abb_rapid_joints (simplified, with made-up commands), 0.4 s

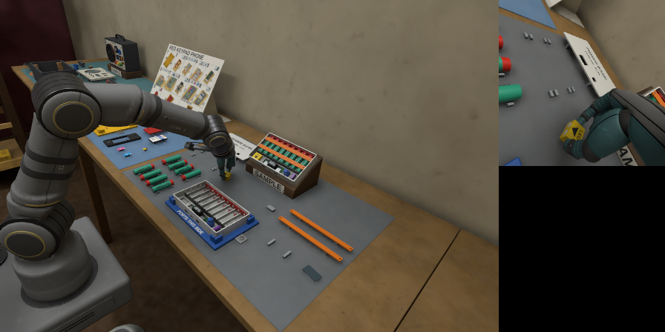R joints 35 17 31 104 21 31 -49, 535 -2 20, 0 0 -100, 90 43 0, 12, tips 13 21 104, 14 55 105, 5 36 59. Torso joints 417. Base. Camera 51 -585 508, 60 61 -52, 73 -68 6
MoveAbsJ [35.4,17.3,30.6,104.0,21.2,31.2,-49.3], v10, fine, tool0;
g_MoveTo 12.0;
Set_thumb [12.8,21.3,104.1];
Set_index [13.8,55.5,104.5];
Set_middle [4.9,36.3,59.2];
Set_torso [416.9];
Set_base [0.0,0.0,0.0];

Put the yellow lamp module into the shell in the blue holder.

MoveAbsJ [41.2,13.9,33.3,102.1,25.7,43.7,-60.2], v100, fine, tool0;
g_MoveTo 0.0;
Set_thumb [13.8,31.0,102.1];
Set_index [14.3,46.6,102.6];
Set_middle [4.9,36.4,55.7];
Set_base [0.0,0.1,0.0];
